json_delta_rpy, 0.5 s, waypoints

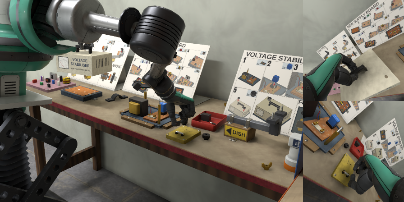R 421 -365 769, 0 -27 -96, 100 -1 1, 4, tips 18 33 105, 18 60 107, 6 43 74, -10 40 65, -22 39 59. L 449 179 984, 0 0 -100, -98 -19 0, 8, tips 15 -36 124, 24 -59 125, 8 -59 126, -9 -34 65, -21 -40 53. Base. Camera -419 -915 1192, 73 60 -32, 64 -77 1

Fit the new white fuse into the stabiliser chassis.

{"right": {"position": {"x": 0.0, "y": 0.0, "z": -14.0}, "rotation": {"roll": 1.0, "pitch": -0.3, "yaw": -0.1}, "grip": 0.07, "thumb": {"thumb_x": -0.2, "thumb_y": -1.8, "thumb_z": 0.7}, "index": {"index_x": -0.3, "index_y": 2.2, "index_z": 0.6}, "middle": {"middle_x": -0.1, "middle_y": 0.2, "middle_z": 0.8}, "ring": {"ring_x": -0.6, "ring_y": 0.0, "ring_z": 1.0}, "little": {"little_x": 0.0, "little_y": -0.2, "little_z": 0.4}}, "left": {"position": {"x": -0.4, "y": -0.1, "z": 1.6}, "rotation": {"roll": -0.3, "pitch": 0.1, "yaw": -0.9}, "grip": 0.00, "thumb": {"thumb_x": 4.0, "thumb_y": -31.0, "thumb_z": -15.5}, "index": {"index_x": -2.7, "index_y": 16.2, "index_z": -6.9}, "middle": {"middle_x": -2.2, "middle_y": 14.6, "middle_z": -7.3}, "ring": {"ring_x": -0.1, "ring_y": -0.8, "ring_z": -0.8}, "little": {"little_x": 0.2, "little_y": 0.0, "little_z": -0.1}}, "base": {"forward": -0.1, "left": 0.3, "turn_left": 0.0}}
